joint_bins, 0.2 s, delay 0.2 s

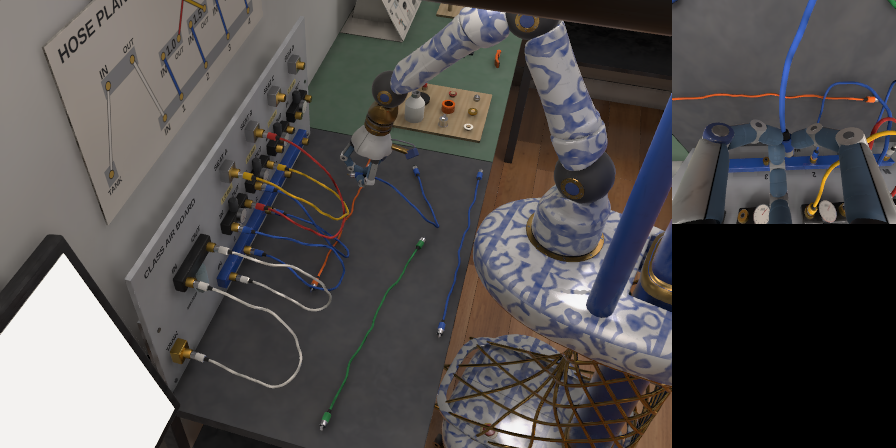R joints 8 24 16 115 -4 30 -65, 515 69 946, 20 10 -98, 25 96 15, 7, tips 0 -10 130, 7 12 131, -9 -3 129. Torso joints 552. Base. Camera -54 1099 2029, 36 -59 -72, -86 -52 -1

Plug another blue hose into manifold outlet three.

119 155 120 95 126 133 143 0 128 128 128 128 128 128 128 128 128 128 128 128 128
